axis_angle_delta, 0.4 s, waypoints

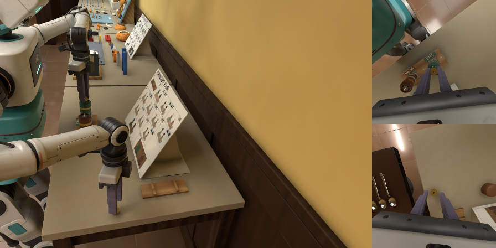R 362 -402 43, 0 0 -100, 36 93 0, 40. L 284 127 145, 0 0 -100, 45 89 0, 23. Base. Camera 320 -1003 693, 31 80 -51, 95 -30 11

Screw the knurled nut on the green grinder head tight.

right position: 0.0 0.0 0.0
left position: 0.0 0.0 0.0; rotation: 0.00 0.00 -1.00 49.5; gripper: 1.7
base: 0.0 0.0 0.0
